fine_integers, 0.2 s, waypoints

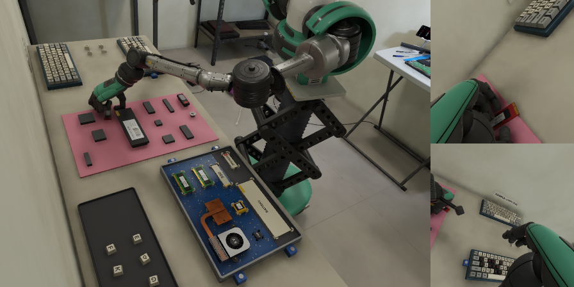R 489 -86 290, 0 0 -100, 100 0 0, 96, tips 15 -12 123, 21 106 124, 4 106 125, -13 107 122, -28 104 102. L 699 132 0, 0 0 -100, -100 -5 0, 15, tips 17 -25 106, 17 -68 107, 6 -44 74, -10 -40 67, -21 -39 60. Base. Camera 568 937 620, -21 -71 -67, -98 16 14
48904,-8644,29047,22222,22199,23,9600,1493,-1205,12306,2111,10565,12424,395,10633,12532,-1255,10669,12163,-2815,10436,10223,69885,13183,9,22736,-21625,-14,1532,1679,-2535,10616,1738,-6764,10675,649,-4370,7439,-981,-4006,6653,-2139,-3893,5998,0,0,0

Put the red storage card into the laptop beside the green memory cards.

48951,-8641,29007,22225,22202,12,9600,1492,-1200,12307,2112,10562,12425,393,10631,12533,-1256,10666,12164,-2815,10434,10224,69893,13158,-204,22721,-21628,-38,965,1778,-3135,10615,1838,-6264,10773,650,-4381,7442,-981,-4005,6565,-2118,-3894,6006,-4,-1,0
